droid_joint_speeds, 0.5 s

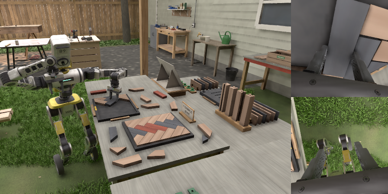R joints 121 35 -84 97 -60 109 -111, 382 -130 237, 0 0 -100, 0 -100 0, 60. L joints 68 75 -59 121 -81 104 -13, 328 306 39, -13 -8 -99, -85 -50 15, 49. Torso joints 279. Base. Camera 1750 -355 749, -75 52 -41, 57 82 -1

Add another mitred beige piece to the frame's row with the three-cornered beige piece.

[0.00, 0.00, 0.00, 0.00, 0.00, 0.00, 0.00, 0.46, 0.00, 0.01, 0.00, 0.01, -0.01, -0.01, 0.00, 0.42, 0.000, 0.000, 0.000, 0.000]
